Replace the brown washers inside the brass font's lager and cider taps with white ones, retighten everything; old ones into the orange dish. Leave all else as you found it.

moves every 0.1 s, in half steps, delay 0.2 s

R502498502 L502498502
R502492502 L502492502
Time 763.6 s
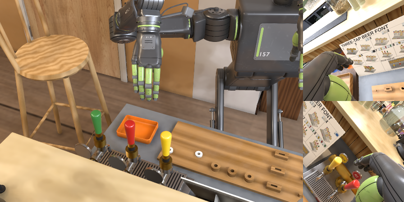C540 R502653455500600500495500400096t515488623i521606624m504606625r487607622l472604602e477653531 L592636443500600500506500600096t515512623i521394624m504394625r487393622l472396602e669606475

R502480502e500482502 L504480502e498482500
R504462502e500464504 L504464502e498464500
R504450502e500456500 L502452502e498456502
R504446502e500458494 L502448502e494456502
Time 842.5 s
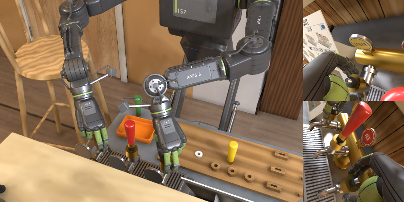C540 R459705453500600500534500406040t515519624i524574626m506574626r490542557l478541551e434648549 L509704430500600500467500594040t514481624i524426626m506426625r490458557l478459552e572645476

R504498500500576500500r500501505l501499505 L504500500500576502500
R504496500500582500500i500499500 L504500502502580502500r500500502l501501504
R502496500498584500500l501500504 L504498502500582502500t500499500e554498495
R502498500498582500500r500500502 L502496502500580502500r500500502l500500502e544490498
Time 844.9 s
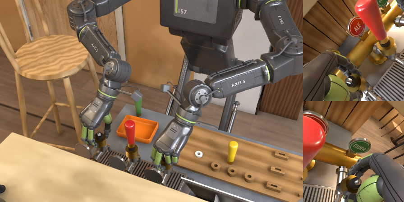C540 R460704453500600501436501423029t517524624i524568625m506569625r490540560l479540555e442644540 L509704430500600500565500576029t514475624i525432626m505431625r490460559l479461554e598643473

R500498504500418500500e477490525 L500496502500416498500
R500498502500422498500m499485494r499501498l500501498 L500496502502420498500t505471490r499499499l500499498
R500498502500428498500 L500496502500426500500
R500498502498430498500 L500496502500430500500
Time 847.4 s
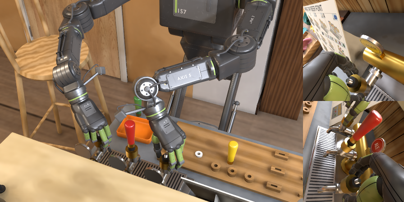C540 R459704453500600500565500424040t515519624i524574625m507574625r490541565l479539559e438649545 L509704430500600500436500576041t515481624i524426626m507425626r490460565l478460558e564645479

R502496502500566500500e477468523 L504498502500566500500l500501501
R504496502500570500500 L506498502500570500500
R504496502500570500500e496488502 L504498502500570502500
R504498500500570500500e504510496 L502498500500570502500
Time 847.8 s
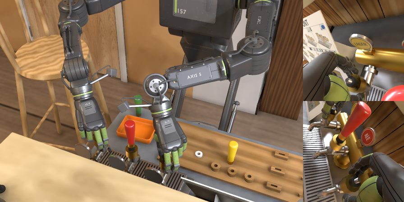C540 R459704453500600500533500405040t515519624i524574625m507574625r490540566l479539560e434646549 L509704430501600500468500595041t515481624i524426626m507425626r490460566l479461560e573645476

R502500500500576500500 L502498500500574502500
R502496500500584500500 L502498502500580500500e560494493
R502494500498586500500 L504498502500582500500
R502496500498584502500 L504496502502582502500e546490498
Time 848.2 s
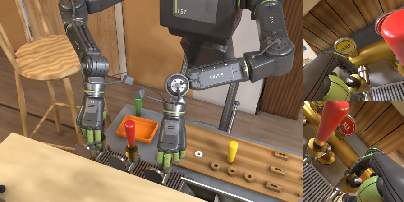C540 R459705453500600501478501402040t515519624i524574625m507574625r490540566l479539560e434645549 L509704430500600500523500597041t515481624i524426626m507425626r490460566l479461560e588644473

R502498500500582502500 L502498502502582502500
R502498502502576500500 L500496500500576502500
R502498502502572500500 L500498500500570502500
R500498502500570500500 L500498502500568500500
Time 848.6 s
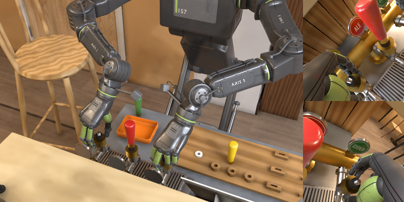C540 R460704453500600500425500434040t515519624i524574625m507574625r490540566l479539560e442645540 L510704430500600500575499566041t515481624i524426626m507425626r490460566l479461560e598642473

R502498502500570500500 L502498502498570500500
R502500504500570500500 L500498504498574500500
R502498504500554500500t500505500i500495500m500495500e562502465 L500498504500558502500t500495500i500506500m500506500
R500498504500526500500 L500498504500528502500
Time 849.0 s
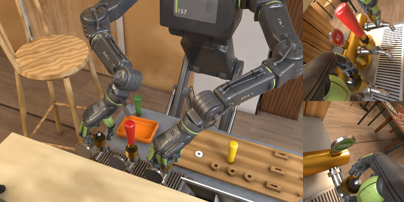C540 R460704453500600500402500481040t515519624i524574625m507574625r490540566l479539560e454647531 L510704430500600500598500520041t515481624i524426626m507425626r490460566l479461560e597647473

Ri500495500m500495500 Li500506500m500506500
Rt499500500i500499500m500499500 Lt501500500i500503499m500501499
R500496504500482500500t501512498i499495499m499495498r500500499l500500499 L502496504500484498500t501488498i499507498m499506498r500500499l500500499
R500498502500454500500t502523494i499490497m499489496r500500497l500500497 L502496504500454498500t502476493i498512496m499511495r500500497l501500497e524480495
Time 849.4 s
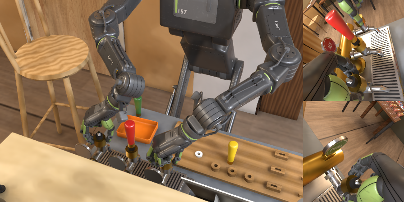C540 R460704453500600500400500500034t515522624i524570626m507571626r490540566l479539560e462647527 L509704430499600501600501500033t515478624i524430626m507430626r490460566l479461560e592650474

R500498502500434500500t503531489i498485495m499485494 L502496502498434500500t503469489i498516495m499516494
R500496504500430500500t502529490r500500497l501500497e440492539 L502496502498430500500t503471490r500500497l501499497
R498496504500432500500t502530490i498484496m500485495r500500497 L500496502500430500500i498516495r500500497l501499497e508478498
R498496502500432500500t500529490l501500498 L500496502500430500500r500500497e496504500
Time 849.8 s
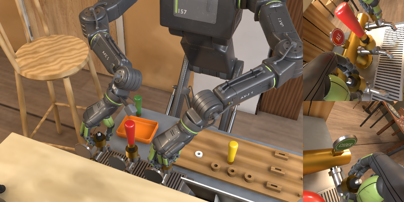C540 R460705453500600500407500464029t517525624i524570625m505569625r490540563l479540557e453647532 L510704430500600500594500535029t515475624i524431625m506430625r490460563l479461557e598646473

R500496502498424500500r500500497l500500498 L502496502500424500500r500500497l500500498
R500496502498418500500e452496548 L500496502500418500500
R500496502500416498500r500501497l500500498 L500496502500416500500r500499497l500500498
R500498502500418498500e470490533 L500496502500418500500
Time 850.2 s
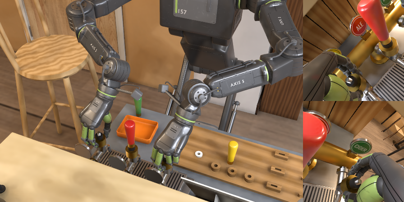C540 R460704453500600500440500420029t517525624i524569625m505569625r490540559l479540554e441646541 L510704430500600500561500579029t515475624i525431625m506430625r490460560l479460554e598644473

R500498502500420498500 L502496500500418500500
R500496502500424500500t500530489r499501499l500501499 L502496500500422500500r499499499l500499499
R500496502498428500500 L502496500500426498500
R500498502498430498500 L502496500500430498500
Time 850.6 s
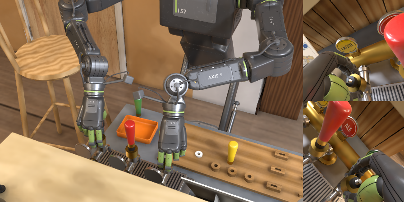C540 R460704453500600501497501400029t517525624i524569625m505569625r490541557l479540553e434644548 L509704430499600500503500600029t514475624i525432625m506431625r491459557l479460552e587645473

R502498502500428498500t499529489r500501499l500501499 L502496500500430500500t504471490i497515496m500514495r500499499l500499499
R502496500500426500500 L502494500498428500500e420504528
R502496500500442498500 L502494502498444500500
R502496502500472498500 L502496502500474500500
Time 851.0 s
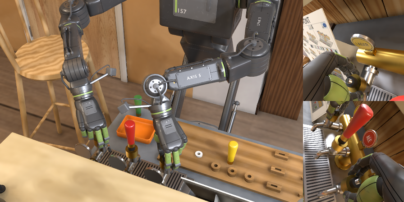C540 R459704453500600500543500409029t516525624i524570625m505569625r490542557l478541552e435648549 L509704430499600500457499590029t514476624i525432625m506431625r490458557l478459552e572647477

Rt499515496i499492498m500493497 L504496502500492500500t502485496i499508498m500507497
Rt500500501i500499500m500499500 Lt501500500i501500500m500501500
R502496502500518502500t500498500i500502500m500502500 L502496502500518500500t500502500i500498500m500498500
R502498502500546502500t500497500i500504500m500504500e481484515 L502496502500548500500t500504500i499496500m500496500
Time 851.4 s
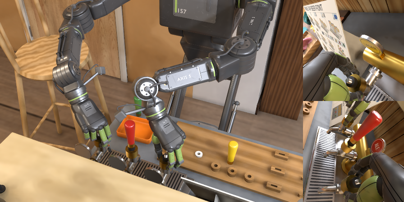C540 R459704453501600500565499424030t516524624i524570625m505569625r490542556l478541551e438650545 L509704430500600500435500576030t514476624i525432625m506431625r490458556l478458551e564647480

R502498502500566500500t500497499i500504500m500504500 L502496502500566500500t500504500i499495500m500495500r500501502l500501501
R504498502500570500500i500503500m500503500 L504498502500570500500r500503503l501503503e567488477
R504496500500570500500t500498500i500501500r500499502l500499501 L504500502500568500500t501501500m501499500r500501506l501502505
R504498502500570500500r500497503l500499503 L504500502502570500500r500501504
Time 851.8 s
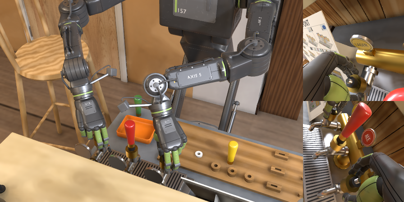C540 R459704453500600500540500408037t516521624i524573625m505573625r490542556l478541551e434647549 L509703430500600500460500592038t514480624i524428625m506427625r490458556l478459551e573646476

R502498500500576500500m501500500r500499506 L502498500502576502500r500500503l500500502
R502498500500582500500t499500500r500499504l501499506 L502498502502580502500r500500502l500500502
R502496500498586500500r500500503 L502498502500582502500r500500502e558498497
R502496500498584500500r500500502 L504498502500582502500r500500502e546486498
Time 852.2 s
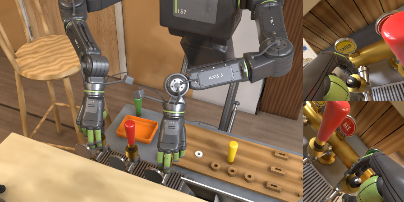C540 R459705453500600501479500402041t516519624i524575626m506574626r490540561l478540554e434643548 L509704430500600500522500598041t515481624i524426625m506425625r490460562l478461556e587645473

R502498502500582500500r500500502l500500502 L504498502500580500500r500500502l500500502
R502498502502578500500r500500502 L500496500500576502500r500500502
R502500502502574500500r500500502 L500498500500572502500
R502498502500570500500r500500502 L500496502500570502500r500500501l501500501
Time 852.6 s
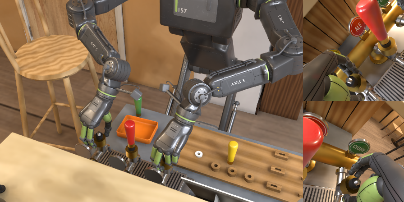C540 R460704453500600500426500433041t515519624i524575626m506574626r490540564l478540559e442642540 L510704430501600500574499567041t515481624i524426625m507425625r490460565l478461558e598643473

R500500504500570500500 L502498504500570500500
R500498504500572500500 L500498504498572500500
R502498504500556500500t500504501i500494500m500495500 L500498504498558502500t500495500i500505500m500505500
R502498504500526500500 L500498504500528500500
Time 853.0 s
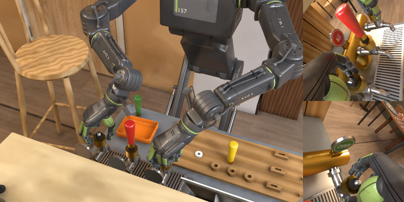C540 R460704453500600500403500474041t515519624i524575626m506574626r490540566l478540559e454645531 L510704430500600501596500527041t515481624i524426625m507425625r490460566l479461560e597647473

Rt500505500i500494500m500494500 Li499506500m500505500
Rt500506500i499500500m500500499 Lt500501500i499501500m500501500
Rt500508498i499496499m500496498 L502498504498500500500t501489498i499506499m500505498r500500499l500500499
Rt501519495i499490498m499491497r500500498l501500498 Lt502477494i499511497m499511496r500500497l500500497
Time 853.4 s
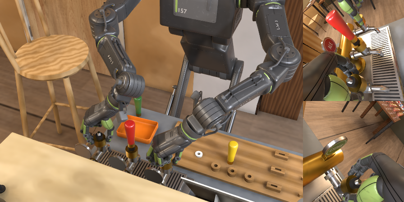C540 R460704453500600500400500500033t515522625i524570626m507570626r490540566l478540559e462646527 L509704430500600501600500501034t515478624i524430626m506429626r490460566l479461560e592650474

Rt502529490i498484495m499485495r500500497 Lt503469490i498516495m499515494
Rt502530489i498483495m499484494r500500497l501500497 Lt503471490r500500497l501500497
Rt502527491m500485495r500500497 L500496504t503470490i498517495m500516494r500500497l501499497
R500494506t501523493i499487497m500488496r500500497l500500498 L498496504r500500497
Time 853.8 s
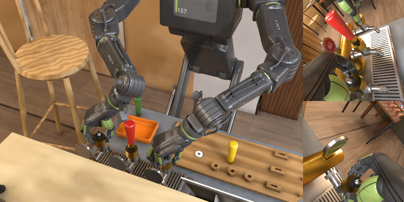C540 R460704453500600500400500500030t516525624i524569625m506570625r490540564l479540558e462646527 L510704430500600500600500501030t515476624i524431625m506430625r490460563l479461557e592650474

Rt501521494i498488497r500500497l500500498 Lr500500497l500500498
Rt500523493i498487497r500500497l500500498 L498496504i498516496m499515495r500500497l500500498
Rt501526492i498485496m499486496r500501497l500501498
Rt501529490i498484495m499485495l500501498
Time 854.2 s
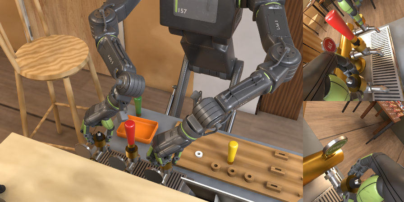C540 R460704453500600500400500500030t516524624i524569626m506570625r490540560l479540555e462646527 L509704430500600500600500501030t515476624i524431625m506431625r490460560l479460554e592650474

R500496504500494500500t501530489i498483495m500484494r500501498l500501498 L500496504500496500500r500499498l500499499
R498496504500468500500m500484494l500501498e469492514 L500496504500470500500
R498494504500442500500r499501499 L500496504500442500500e534478496
R498494506500432500500t501528491i497485496m499486495 L500496504500430500500t502474492i498512497m500512496r499499499l500499499
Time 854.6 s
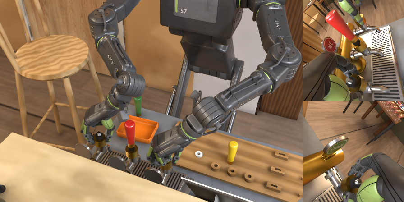C540 R460704453500600500400500495029t516525624i524569625m506569625r490541557l478541552e461646527 L509704430500600500600500505030t515476624i524432626m506431625r491460557l479460552e592650474

R498496504500430500500t501530489i497484495m499485494r500501499 L500496504500430500500t502478494i499510497m500510496
R498496504500430500500r500502499e446488541 L500498504500430500500r499498499
R498496504500430498500t501529490i498484495 L500498504500428500500m500511496
R498496504500424498500 L500498504500422500500
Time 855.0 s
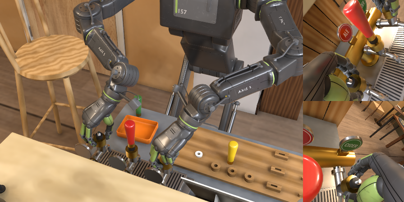C540 R460704453499600500415500447029t516524624i524569625m506569625r490542556l478542551e448644535 L509704430500600500585500553030t514476624i524431626m506430625r490458556l478458551e599644473

R498496504500418500500 L498498502500420500500t503476493i498513497m500513496
R498496504498418500500e462494542 L500498502500418500500t504473491i498514496m499515495
R498496504500418498500 L500498502500416500500t505469489i497515495m499516494
R498496504500420498500e483498519 L500498502500418500500
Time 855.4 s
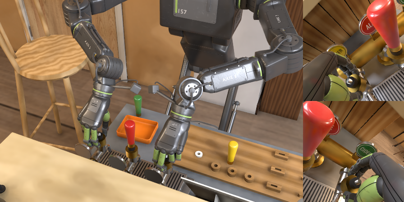C540 R460704453499600501458500409029t516524624i524569625m506569625r490543556l478542551e438643544 L509704430500600500542500591030t513476624i524432625m507430625r490457556l478458551e595641473

R498496504498426500500 L500496502500426500500t504472491i498513496m499514495
R500494504498430500500 L502496502502430500500t505470490i498514496m499515495
R500494504500430500500 L502496502502432500500t505469489i498515496m500515494
R500496504500428498500 L502496502500430498500t504473491i498513496m500513495
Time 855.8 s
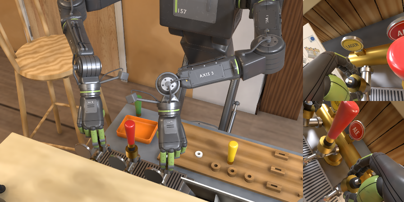C540 R460704453500600500515500401029t516525624i524569625m506569625r490543556l478542551e433642549 L509704430499600500485500599030t514476624i524432625m506431625r490457556l478458551e581643474

R500496504500428498500 L502496502498430498500t504477493i499511497m500511496
R500494504498450498500 L502496504500452500500t504478493i499510497
Rt500525492i498486496m500487495 Lt503481495i499509498m500509497
R502494502500496500500t500511498i499494499m500494499 L502496504500498500500t501492499i499504499m500504499
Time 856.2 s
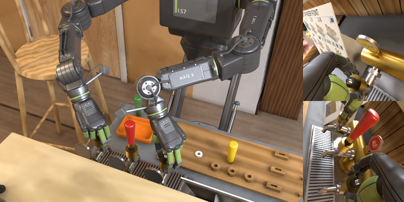C540 R460704453500600500557500418029t515525624i524569625m506570625r490543556l478542551e436648547 L509704430500600500442500581030t514476624i524432625m506431625r490457556l478458551e566645478

R500494502500502502500t500499500i500501500m500501500 Lt500501500i499500500m500499500
R500496502500524502500t501497500i500503500m500503500 L500498502500524500500t500503500i499498500m500498500
R500496502500552500500t500496500i500505500m500504500e479476521 L500498502500554500500t500504500i500496500m500496500e549490478
R502496502500566500500t500495500i499505500m500504500r500498504l500499501 L502498504500566502500t500505500i500496500m500496500r500500503l500501503
